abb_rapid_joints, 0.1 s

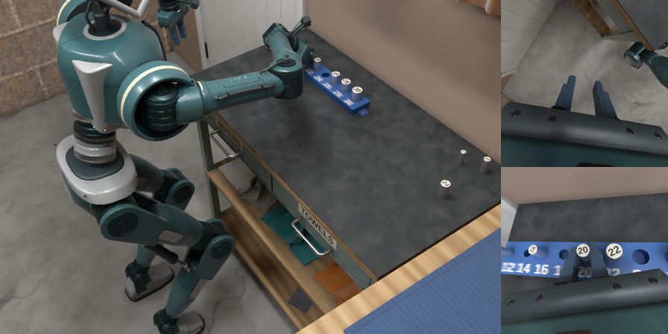R joints 84 12 -100 76 -136 54 -110, 641 16 844, 69 17 -71, 23 -97 0, 19. L joints 94 83 -98 129 84 -83 -14, 350 335 865, 10 0 -100, -86 -51 -8, 30. Torso joints 314. Base. Camera -279 -1203 1884, 34 62 -71, 84 -54 -6
T_ROB_R: MoveAbsJ [84.3,12.2,-100.0,76.2,-135.7,54.4,-109.9], vmax, fine, tool0;
T_ROB_R: g_MoveTo 19.0;
T_ROB_L: MoveAbsJ [93.8,83.5,-97.7,128.8,84.0,-82.8,-13.6], vmax, fine, tool0;
T_ROB_L: g_MoveTo 30.0;
Set_torso [314.3];
Set_base [0.0,0.0,0.0];

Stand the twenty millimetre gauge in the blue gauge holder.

T_ROB_R: g_MoveTo 34.0;
Set_base [0.1,0.0,0.0];
